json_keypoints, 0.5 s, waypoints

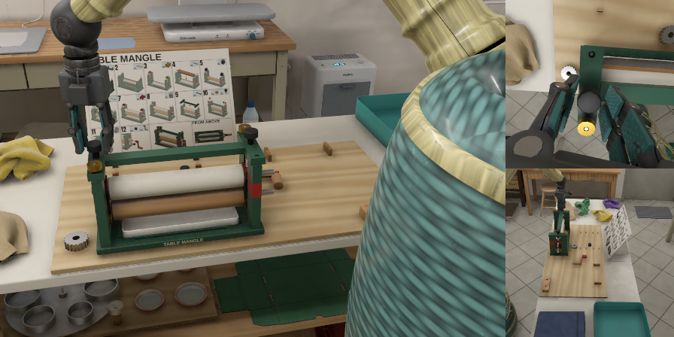R 819 -157 245, -1 0 -100, -84 -55 1, 39. Base. Camera 65 462 706, 46 -74 -49, -84 -54 2
{"arm": {"points": [820.4, -156.7, 365.1, 843.5, -140.8, 244.8, 794.4, -172.8, 245.4]}, "base": [0.0, 0.0, 0.000]}

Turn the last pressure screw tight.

{"arm": {"points": [819.4, -155.5, 365.0, 816.5, -126.6, 245.0, 819.2, -185.2, 245.1]}}
